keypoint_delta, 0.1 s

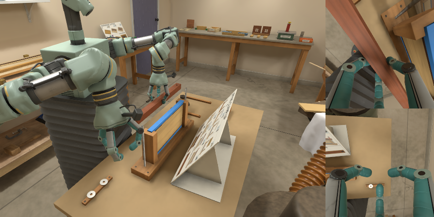R -108 382 414, 22 95 -22, -86 7 -51, 40, tips 0 -28 133, 24 14 132, -24 14 133. L -19 478 923, 0 100 0, 87 0 -49, 38, tips 0 26 151, 22 -17 149, -22 -17 149. Base. Camera 651, 0 50 87, 100 0 0

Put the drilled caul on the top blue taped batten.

R500499500504500503496501498t500500500i500500500m500500500 L513450444486500506513501491t500483495i496509498m504509498 B500500500
